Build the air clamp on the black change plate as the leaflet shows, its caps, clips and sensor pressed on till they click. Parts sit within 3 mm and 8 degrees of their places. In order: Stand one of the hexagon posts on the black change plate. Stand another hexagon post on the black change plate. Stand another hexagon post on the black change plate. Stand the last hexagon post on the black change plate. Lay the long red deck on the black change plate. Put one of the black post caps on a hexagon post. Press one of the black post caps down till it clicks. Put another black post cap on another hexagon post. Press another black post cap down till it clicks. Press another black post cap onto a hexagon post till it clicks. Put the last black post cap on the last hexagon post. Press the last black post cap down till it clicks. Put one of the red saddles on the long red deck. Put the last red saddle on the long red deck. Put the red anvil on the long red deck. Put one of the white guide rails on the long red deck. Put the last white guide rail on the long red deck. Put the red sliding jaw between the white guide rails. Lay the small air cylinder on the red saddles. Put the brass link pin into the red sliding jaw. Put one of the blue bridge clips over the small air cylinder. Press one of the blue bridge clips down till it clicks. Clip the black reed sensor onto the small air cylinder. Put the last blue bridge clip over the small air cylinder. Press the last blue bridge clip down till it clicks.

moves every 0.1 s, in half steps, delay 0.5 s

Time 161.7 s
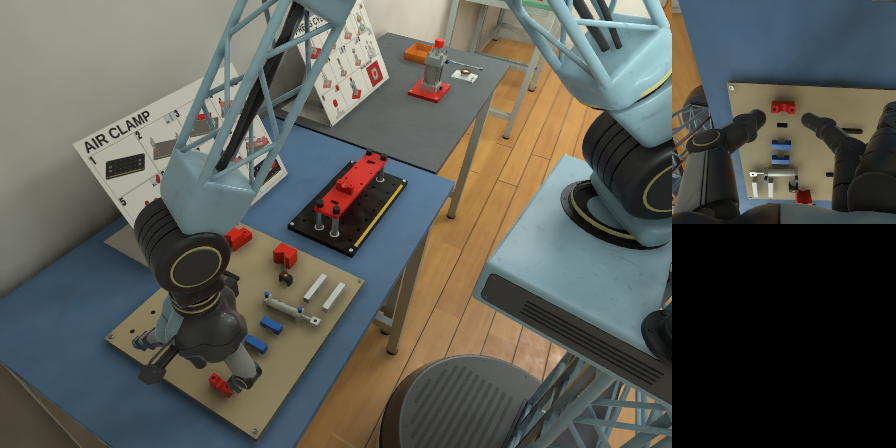C543 R460657337500600500413500549048t500463675i530625657m500534678r470625657e520497374

R500510500t500502500m500497500r500499501
R502506501t500506499i500496503m500491498r500495505
Rt500502500i500499500m500498500r500500499
Rt500504501i500501499m500497501r500501499
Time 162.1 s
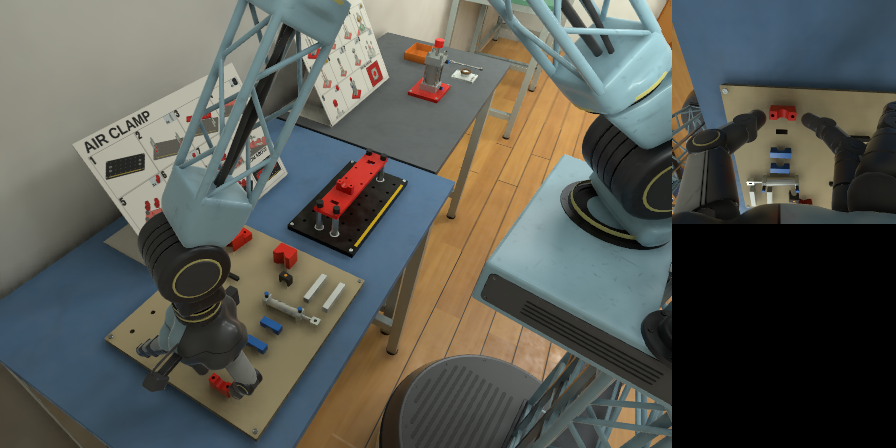C543 R461664337501600500413501549048t500463675i530625657m500534678r470625657e517501373

Rt500503501m500497501
Rt500504500
Rt500499500m500499500
Rt500506498i500497502m500491497r500498502
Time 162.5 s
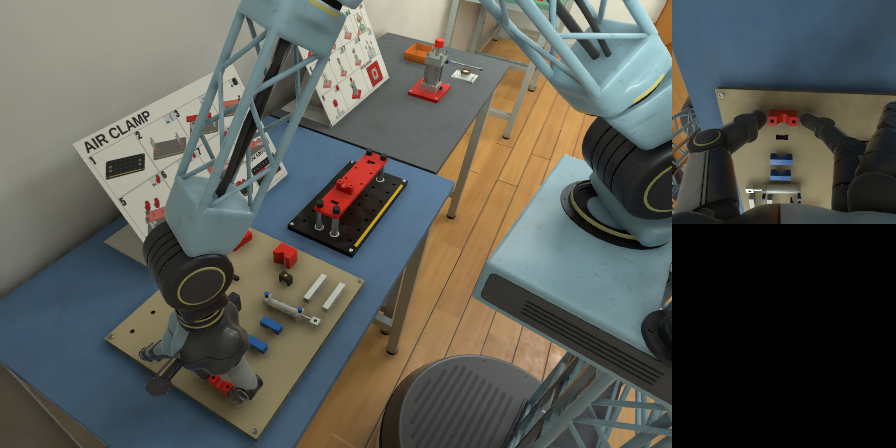C543 R460666337500600499414501550043t500465675i530624658m500531678r470624658e516502373

Rt500512496i500493506m500482494r500493506
R500496500t500517495i500493506m500476492r500493506
R500480500i500492506r500492506
R504462505i500492506r500492506
